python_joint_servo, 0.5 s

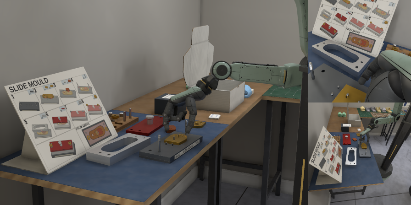R joints -59 -17 112 11 -51 22, 232 395 71, -27 33 -90, 75 67 2, 37, tips 19 17 149, 20 95 150, 8 53 90, -13 48 80. Torso joints 779. Base. Camera -1077 1223 545, 85 -47 -24, -49 -87 0
arm.servo_j([-1.028, -0.295, 1.957, 0.190, -0.897, 0.386])
arm.gripper.move(0.037)
arm.move_thumb(0.019, 0.017, 0.149)
arm.move_index(0.020, 0.095, 0.150)
arm.move_middle(0.008, 0.053, 0.090)
arm.move_ring(-0.013, 0.048, 0.080)
torso.move(0.779)
base.move(0.000, 0.000, 0.000)

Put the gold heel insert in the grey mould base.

arm.servo_j([-0.667, -0.266, 2.014, 0.549, -1.013, -0.021])
arm.move_thumb(0.019, 0.018, 0.149)
arm.move_middle(0.008, 0.052, 0.090)
arm.move_ring(-0.013, 0.048, 0.079)
